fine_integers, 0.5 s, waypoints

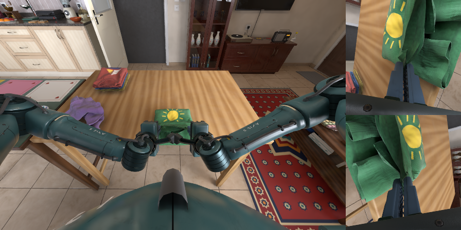R 437 -72 868, 83 15 -54, 55 0 84, 4. L 439 62 868, 83 -14 -54, -54 0 -84, 4. Base. Head 0 45. Camera 111 0 1278, 71 0 -71, 0 -100 0
43657,-7197,86761,15846,17267,10201,388,43891,6228,86805,-15872,17108,-10199,367,0,0,0,-3,7866

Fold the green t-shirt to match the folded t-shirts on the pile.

42177,-7194,83797,15773,17067,10268,136,42441,6209,83941,-15738,16992,-10309,30,-12,-2,0,-3,7874
